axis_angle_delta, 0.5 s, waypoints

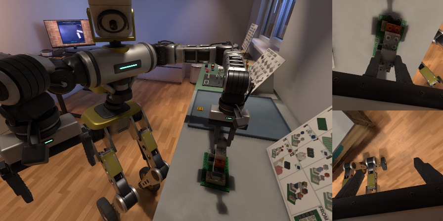R 331 -327 225, 0 0 -100, 0 -100 0, 110. L 477 97 148, 0 0 -100, -88 -48 0, 31. Base. Camera 641 -339 520, -60 61 -51, 71 70 1

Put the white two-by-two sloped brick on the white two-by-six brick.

right position: 0.1 0.0 0.0; rotation: -0.06 1.00 -0.05 0.1
left position: 0.0 0.0 0.0; rotation: 0.52 0.86 0.04 0.2; gripper: 4.6
base: 0.0 0.0 0.0
